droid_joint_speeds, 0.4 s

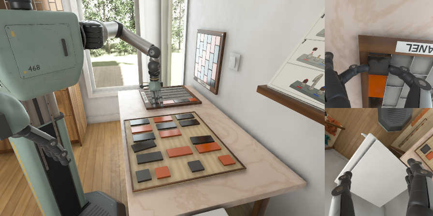R joints -36 135 43 116 -71 30 61, 469 -290 290, 0 0 -100, 0 100 0, 126, tips 0 -75 145, 23 74 147, 0 74 147, -23 74 147. L joints 82 119 -110 117 -64 -7 40, 190 571 31, 2 -2 -100, -70 71 -3, 42, tips 0 31 130, 23 -100 131, 0 -29 131, -23 -101 130. Torso joints 792. Base. Camera 782 -355 520, -45 78 -44, 87 50 0

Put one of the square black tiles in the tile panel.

[-0.01, 0.00, 0.00, 0.01, 0.01, -0.01, 0.01, 0.00, 0.000, 0.000, 0.000, 0.000, 0.000, 0.000, 0.000, 0.000, 0.000, 0.000, 0.000, 0.000, 0.01, -0.04, -0.12, -0.04, 0.11, -0.06, -0.02, 0.78, 0.000, 0.000, 0.000, 0.000, 0.000, 0.000, 0.000, 0.000, 0.000, 0.000, 0.000, 0.000, 0.006, 0.000, 0.000, 0.000]
